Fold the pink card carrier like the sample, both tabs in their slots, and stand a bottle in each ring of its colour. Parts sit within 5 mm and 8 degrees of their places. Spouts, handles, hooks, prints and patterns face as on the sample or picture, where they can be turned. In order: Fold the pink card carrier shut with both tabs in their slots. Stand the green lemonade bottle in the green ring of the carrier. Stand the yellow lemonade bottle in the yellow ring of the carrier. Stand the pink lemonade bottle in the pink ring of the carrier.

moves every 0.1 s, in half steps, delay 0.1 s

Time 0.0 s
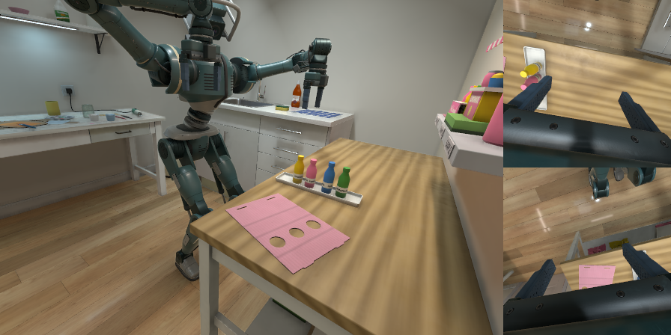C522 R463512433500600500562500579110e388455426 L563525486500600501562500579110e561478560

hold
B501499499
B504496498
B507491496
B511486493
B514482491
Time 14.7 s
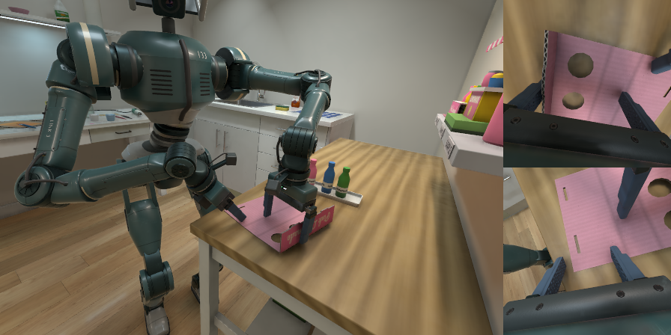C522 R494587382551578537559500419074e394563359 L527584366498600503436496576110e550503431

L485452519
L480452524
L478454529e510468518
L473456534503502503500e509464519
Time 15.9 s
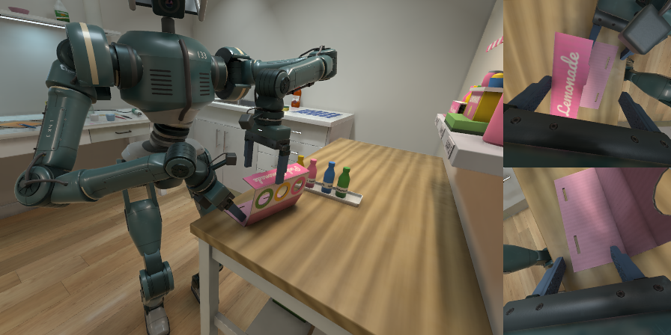C522 R494587382551577537559499419074e394563359 L511558385499600500436499577110e556487443

L463532553
L463544551
L468552545
R500528500 L471552540
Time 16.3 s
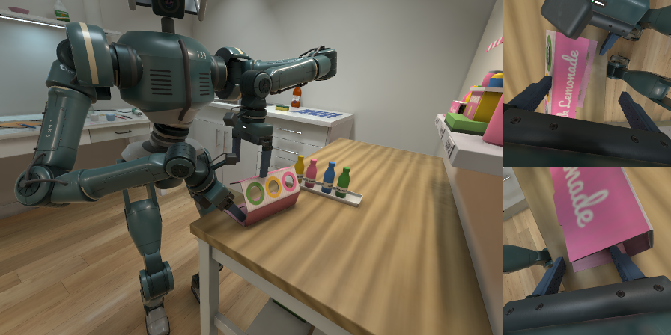C522 R494587382552577537559499419074e394563359 L502560395499600501437499577110e556487444

L473550534e497520488
L480546524
L489538515
L496522509
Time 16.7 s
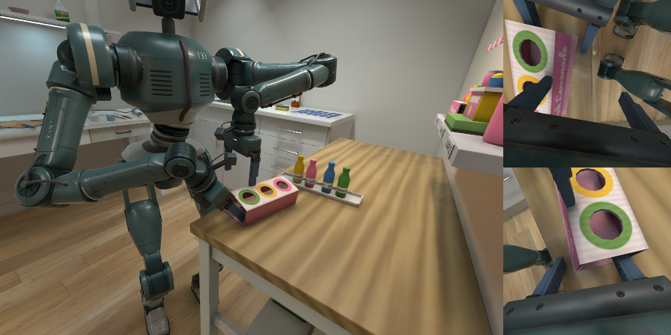C522 R494587382551577537559499419074e394563359 L496571402497600503436496577110e556493441

hold
hold
hold
L501504498
hold
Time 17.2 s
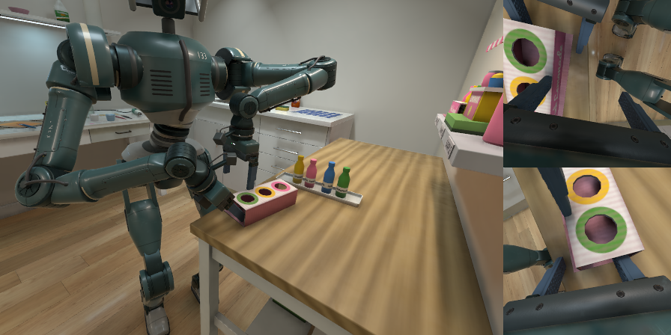C522 R494587382551577537559499419074e394563359 L495573403497600504436495577110e556494441

L502506496
L503508497
L503510497
L501510498
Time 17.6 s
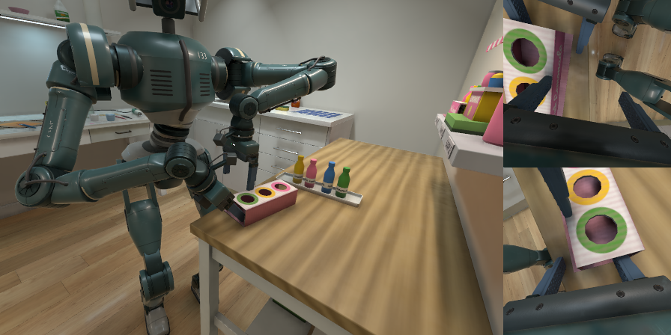C522 R494587382551577537559499419074e394563359 L495573403497600504436495577110e556494441

L500512500
L499516502
hold
hold
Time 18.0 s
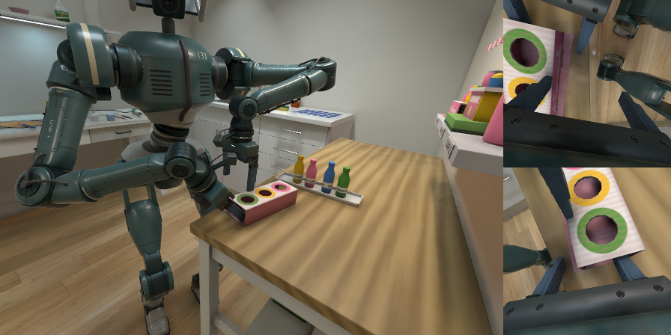C522 R494587382551578537559499419074e394563359 L495574403498600502436497577110e556495441

L499512502
hold
R500526500 L499510502505500504460
R496512498505492509500 L499502502505500504460
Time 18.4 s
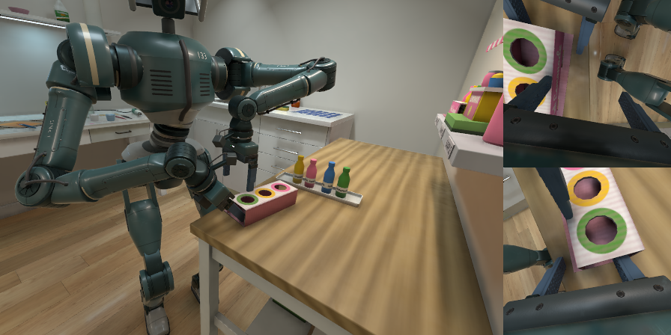C522 R495587382551577537559499419074e394563359 L495575403498600502436497577110e555495441

R493498497505488509500 L505492502505500504460
R489492495500492504500 L525476507503504503460
R484488493497496501500 L549462507502506501460
R474490484498498499500 L575460510500508500463
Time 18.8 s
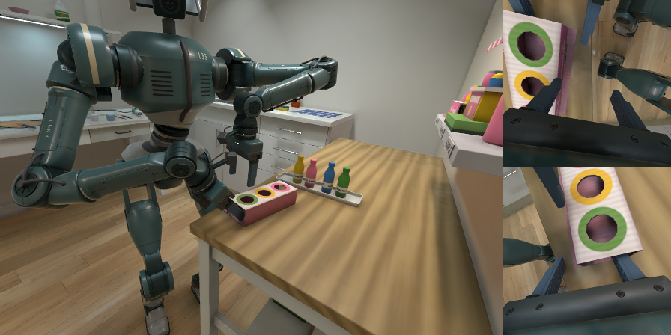C522 R493586381548579540563501423074e395562357 L499571404497600503438495578077e557493444

R467492472 L594464512500510500500
R455490460 L599466514498512499500e516478591
R448482450 L601464515499512497500e508482583
R444474444 L602464513499512497500
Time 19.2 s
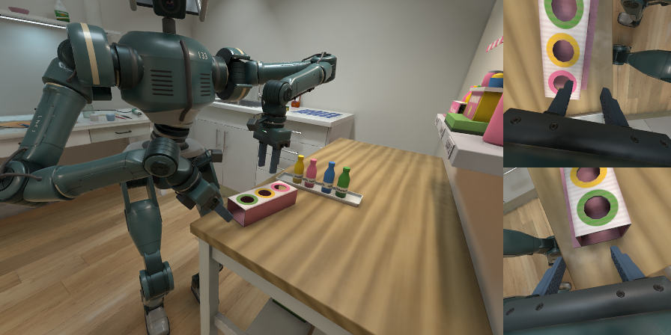C522 R483582372548579539564500423074e384558353 L522562408497600503445496583044e562488468

R447470443 L602468513499512497500
R455472449 L602476513499512497500
R467478461 L603484514499512497500
R481488478 L605492515499512497500
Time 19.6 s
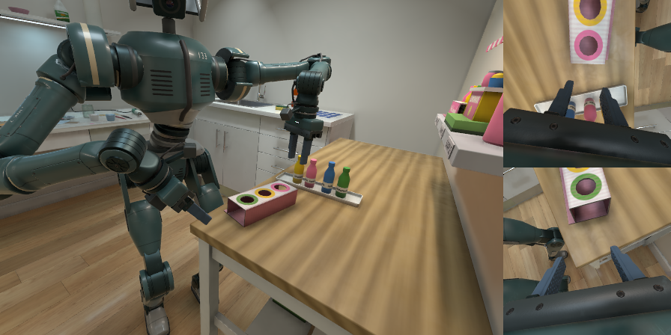C522 R473576361548578540564500423074e375551349 L545556411498600502452498588044e562489482

L605498515499510497500e497504531
Re502504505 L603502514498510499500e497502521
L602504513498512499500
L594510512499512497500
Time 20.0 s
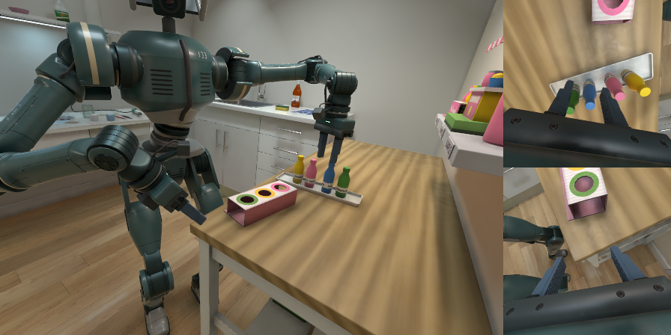C522 R472575360548579540564500423074e374551349 L565556414499600501458499591044e561489487

L581512511499512497500
L560512508499510497500
L538510504
L517506501
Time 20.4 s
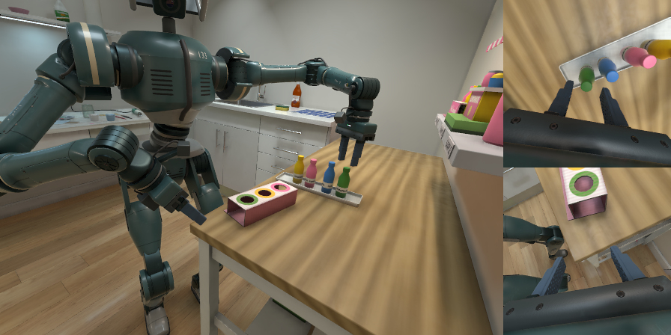C522 R472576360548579540564500423074e375551349 L581558416500600500466500594044e561492488

hold
L500502500500502500500
hold
L500500500500500500500
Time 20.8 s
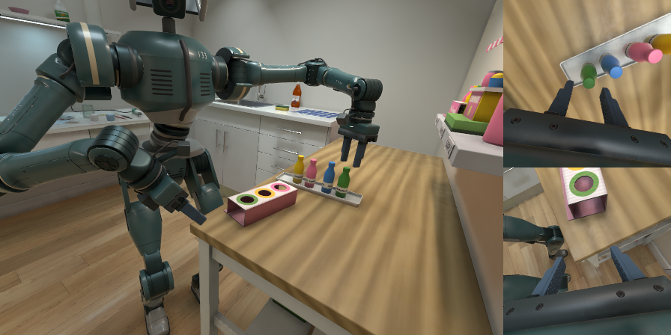C522 R472576360548579540564500423074e375551349 L582559417500600500467500594044e561492488

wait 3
L497498501
hold
L500500500
hold
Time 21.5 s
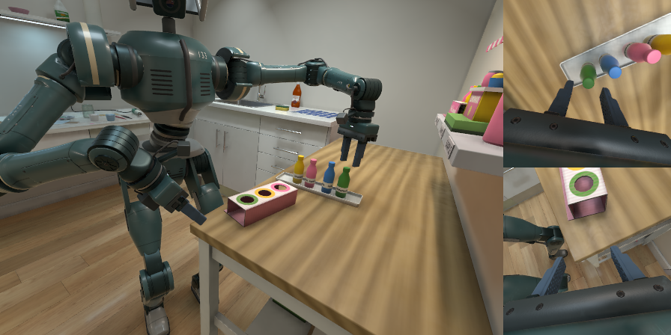C522 R472576360548579540564500423074e375551349 L582558417500600500466500594044e561492488

hold
L498510499500500500488
L496522500
L496528500
L496528498
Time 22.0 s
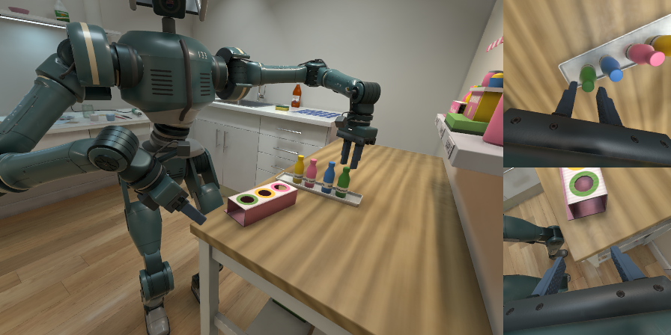C522 R472576360548579540564500423074e375551349 L581562417500600500466500594032e561493487

L498526499
L500518500
L500510500
hold
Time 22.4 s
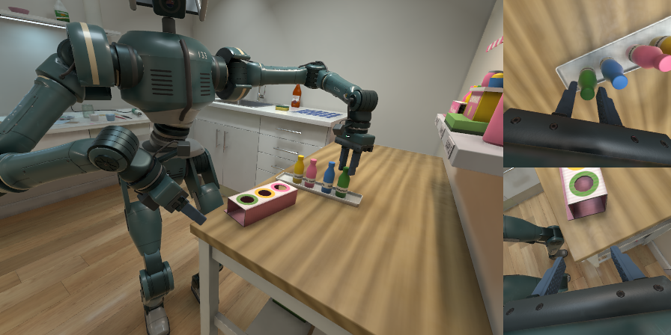C522 R472576360548579540564500423074e375551349 L581566417500600500466500594032e562494487

hold
hold
L500498500500500500484
hold
L500500500
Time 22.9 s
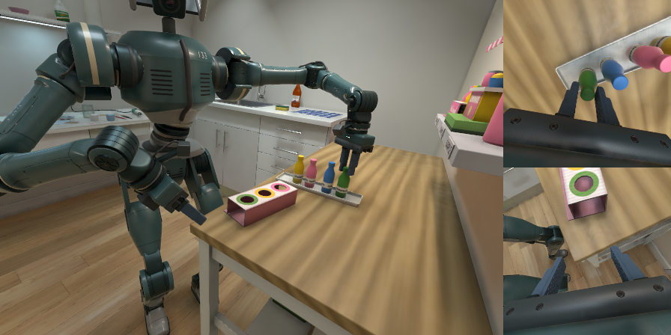C522 R472576360548579540564500423074e375551349 L581566417500600500466500594022e562494487

hold
L500496500
L500486500
L497466492500502500500
L492448479500504500500e500476485
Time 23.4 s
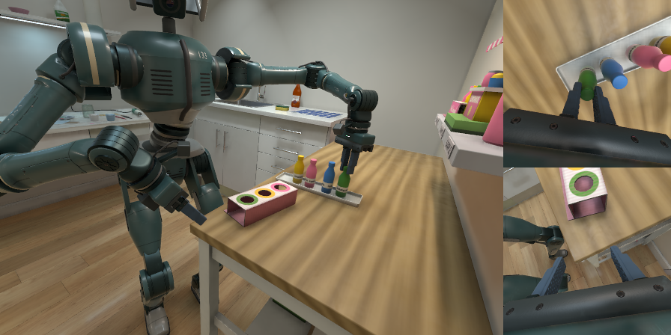C522 R472576360548579540564500423074e375551349 L581564416500600500466500594020e562493487

L478442466500510500500
L456446458500514500500
L430458455500516500500
L410474461500516500500
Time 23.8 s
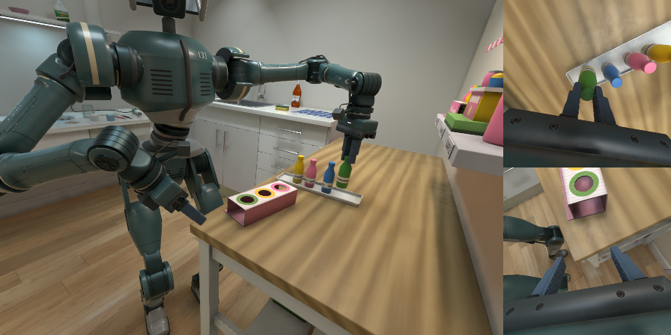C522 R472576360548579540564500423074e375551349 L574552408500600500474500597020e562488481

L399482467500516500500
L396484468500518500500
L397484466500518500500e497478454
L399488467499516502500e494476447
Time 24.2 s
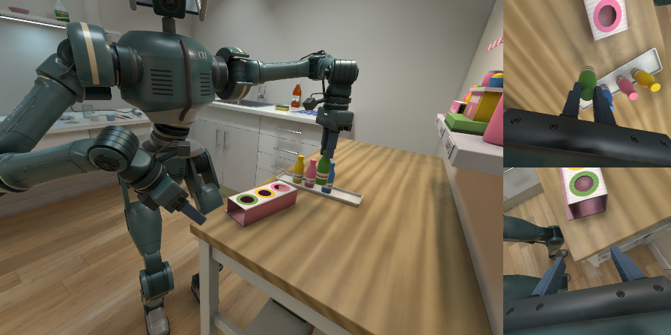C522 R472576360548579540564500423074e375551349 L555549401501600500486500599020e562486475

L399494465499516502500
L399502461500518500500
L401508457502518501500
L402510455499516502500
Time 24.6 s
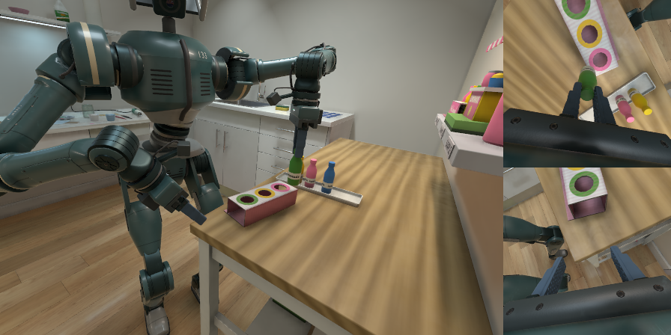C522 R472576360548579540564500423074e375551349 L530548392501600500500500600020e559482457

L404512456499516502500e471492414
L407512458500516500500
L424510465500514500500
L449508477499510502500
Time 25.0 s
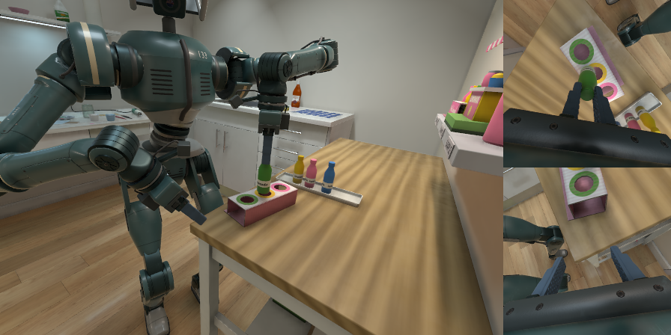C522 R472576360548579540564500423074e375551349 L511550383500600500511499599020e554481443

L474504486499506502500
hold
L498498499
hold
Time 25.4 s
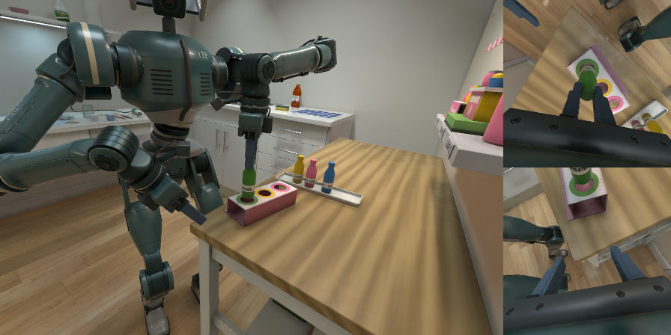C522 R472576360548579540564500423074e375551349 L504551380500600500516500599020e551481436

hold
L500504500
L498510499
L496518498
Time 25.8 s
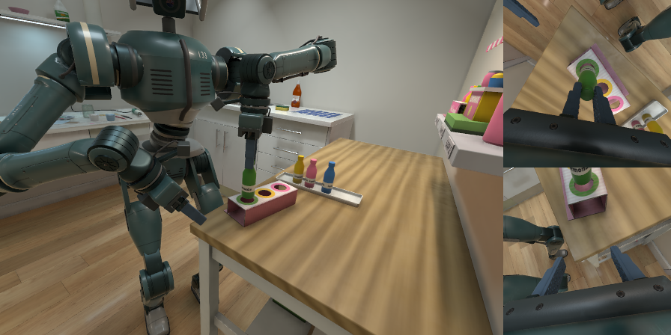C522 R472576360548579540564500423074e375551350 L504552380500600500516500599020e551482436

L498526499
L500536500
L500544500
L500546500
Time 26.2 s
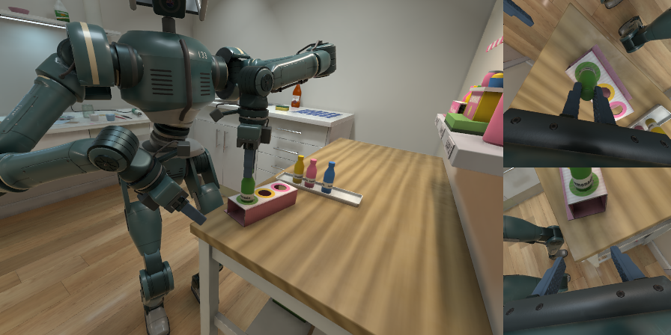C522 R472576360548579540564500423074e375551350 L503559379500600500516500599020e551485435

L500542500
L500528500
L499514502
L500504500
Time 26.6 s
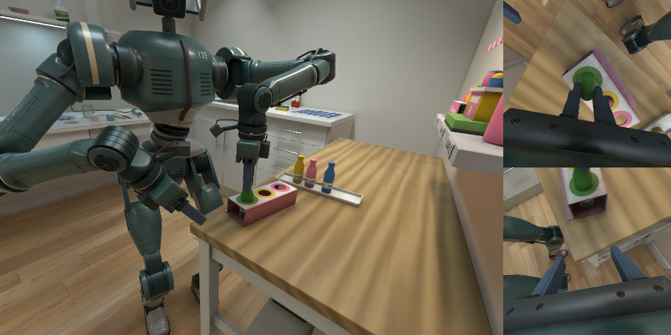C522 R472576360548579540564500423074e375551350 L503566380500600500516500599020e551489433

L500504500
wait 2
L500504500500500500524
L500502500
L500500500
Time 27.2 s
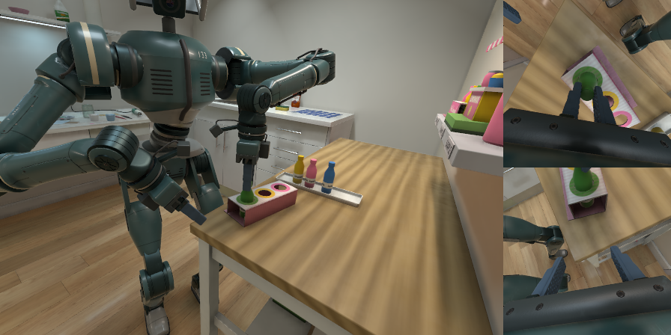C522 R472576360548579540564500423074e375551350 L503566380500600500516500599023e551490433

L500492500e499486502
L500480500e500482504
L503470503
L515460520
